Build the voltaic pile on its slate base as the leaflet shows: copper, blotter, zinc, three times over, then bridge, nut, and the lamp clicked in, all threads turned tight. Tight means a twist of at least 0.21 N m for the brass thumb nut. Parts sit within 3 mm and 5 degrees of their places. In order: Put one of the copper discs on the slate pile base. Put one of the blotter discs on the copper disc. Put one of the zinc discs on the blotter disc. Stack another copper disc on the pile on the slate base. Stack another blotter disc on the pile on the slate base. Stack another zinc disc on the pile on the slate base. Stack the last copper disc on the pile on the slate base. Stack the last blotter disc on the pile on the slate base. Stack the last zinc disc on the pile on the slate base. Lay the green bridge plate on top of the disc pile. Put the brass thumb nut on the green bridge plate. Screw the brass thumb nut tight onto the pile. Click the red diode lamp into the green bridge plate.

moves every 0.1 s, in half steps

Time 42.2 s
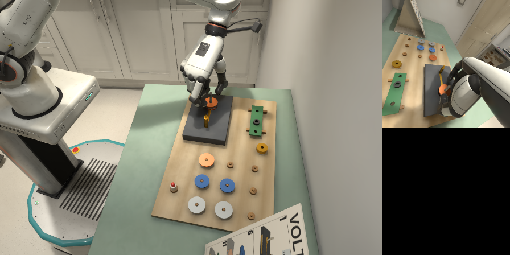C550 R509650403511599490433500426027t523533655i523601657m509562605r486558592l470556583e421555426

R502452460r500499502l500500502
R503458431
R505466408
R506480396
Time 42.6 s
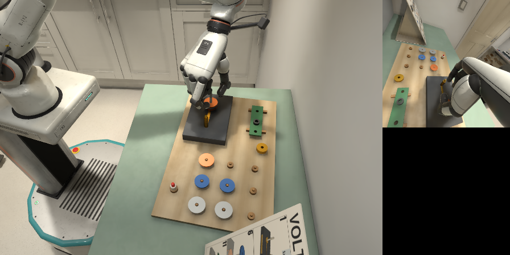C550 R510641389511599490433500426025t523534655i523599657m509562605r486557594l469556585e420553421

R508488397
R508496394
R508502394
R507510399
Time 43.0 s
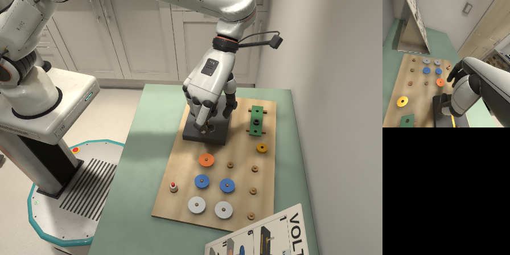C550 R512640367511599491433500426025t523534655i523599657m509562605r486557594l469556585e423556412

R508514397
R508524397
R506534403
R505550415
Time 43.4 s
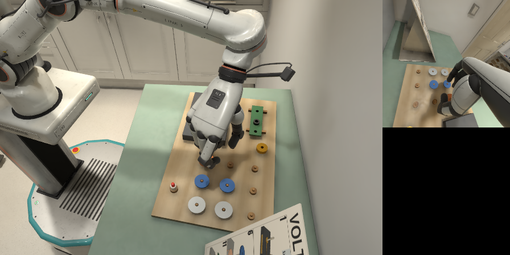C550 R515646345511599491433500426025t523534655i523599657m509562605r486557594l469556585e427563402

R506558430
R505556456497500498500
R501544481
R500522497
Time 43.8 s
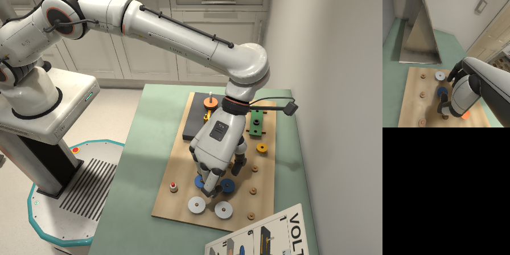C550 R516657334511599490433500426024t523534655i523599657m509562605r486557594l470556585e430570397

hold
hold
hold
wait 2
R499500502
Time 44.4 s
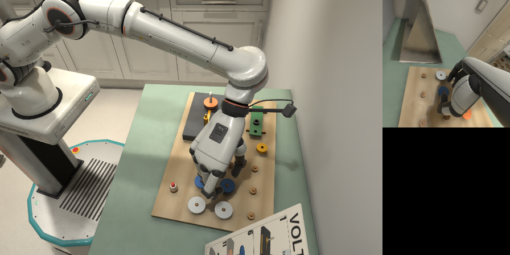C550 R516658334512599489433500426024t523534655i523599657m509562605r486557594l470556585e430570397

R498500503
hold
hold
hold
R502510501
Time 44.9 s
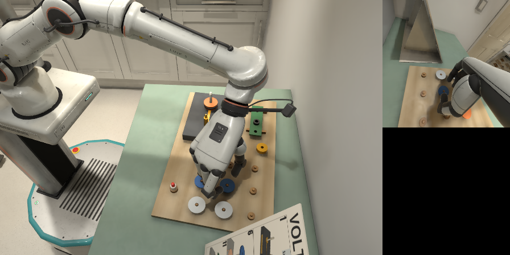C550 R516659335512599489433500426024t523534655i523599657m509562605r486557594l469556585e430570397

R505522504
R502526504
R500518503t501503500i501497500
R497510500t501505500i501495500
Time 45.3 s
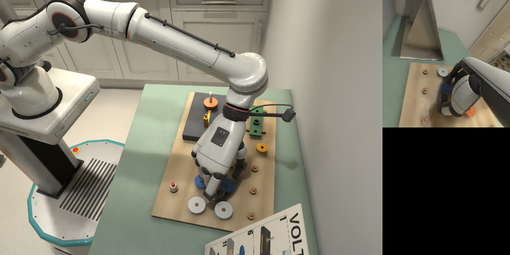C550 R517663335512599489433500426024t523535655i524598657m509562605r486557594l470556585e432572397

R497506500i501495500
Rt500503500i500496500
Rt500498499i500499499
Rt500500499i500498499m500500498r500500498l501500498
Rt500501499i500497499m500499495r500500496l501500496
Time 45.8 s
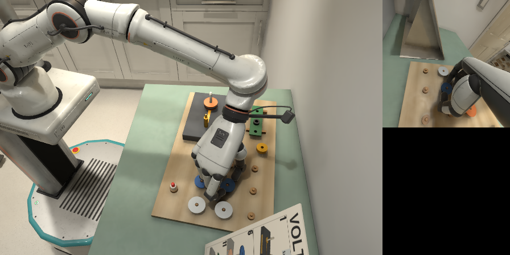C550 R517664335512599489433500426018t524538654i524594656m509562604r486557593l470556584e432572397

Rt500503499i500496499r500500496
Rm500500495r500500496l501501496
Rt500503499m500500495r500500496l501501496
Ri500496499r500501496
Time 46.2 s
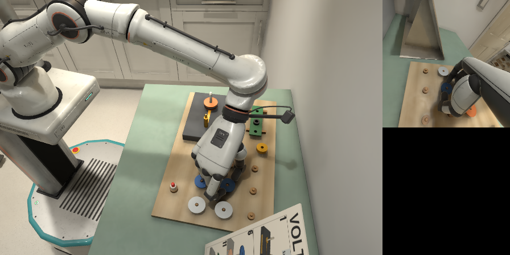C550 R517664335512599489433500426017t524539654i524593656m509561597r486557587l470557578e432572397

Rm500500496r500501496l500501497
Ri501496499m500501497r500501496l500501497
R497494500m500501497
R497490500m500501497r499502498l500501498
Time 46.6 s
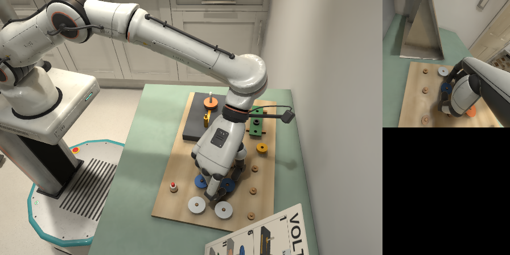C550 R517664335512599489433500426017t524539654i525592656m509562593r486558583l470558575e432572397

R499484502
R499476502
R498460506
R495446514t500502500i500498499m500500502l501499501
